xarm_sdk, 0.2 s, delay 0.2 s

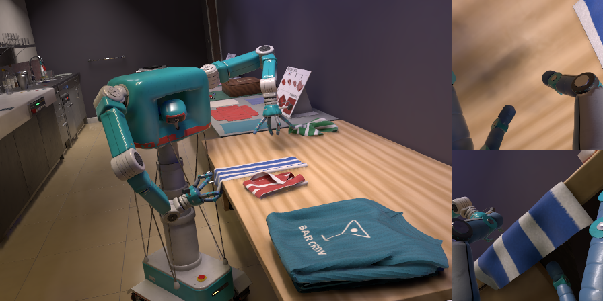R 376 -74 771, 55 72 41, 24 33 -91, 70, tips 0 -42 123, 93 0 112, 0 41 123, -96 0 109. L 391 315 882, 17 -14 -98, 88 -43 21, 46, tips 0 30 123, 96 0 108, 0 -29 123, -96 0 108. Base. Camera 1485 -1115 1357, -67 68 -29, 73 68 -11
right.set_servo_cartesian([376.1, -74.1, 771.2, -65.9, 0.2, -37.3])
right.set_gripper_position(471)
right.move_thumb(0.0, -42.1, 122.8)
right.move_index(92.5, 0.0, 111.8)
right.move_middle(0.0, 41.2, 122.9)
right.move_ring(-95.6, 0.0, 109.2)
left.set_servo_cartesian([391.3, 315.0, 882.4, 167.8, 2.9, 63.4])
left.set_gripper_position(308)
left.move_thumb(0.0, 29.7, 123.5)
left.move_index(96.5, 0.0, 108.2)
left.move_middle(0.0, -29.5, 123.5)
left.move_ring(-96.2, 0.0, 108.3)
base.move(0.0, 0.0, 0.0)

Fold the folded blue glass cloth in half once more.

right.set_servo_cartesian([375.7, -74.6, 785.2, -65.9, 0.2, -37.3])
right.set_gripper_position(325)
right.move_thumb(0.0, -34.8, 123.1)
right.move_index(96.2, 0.0, 108.4)
right.move_middle(0.0, 34.5, 123.1)
right.move_ring(-96.7, 0.0, 108.8)
left.set_servo_cartesian([391.3, 315.0, 882.3, 167.8, 2.9, 63.4])
left.move_index(97.5, 0.0, 108.1)
left.move_middle(0.0, -29.6, 123.4)
left.move_ring(-96.5, 0.0, 108.1)
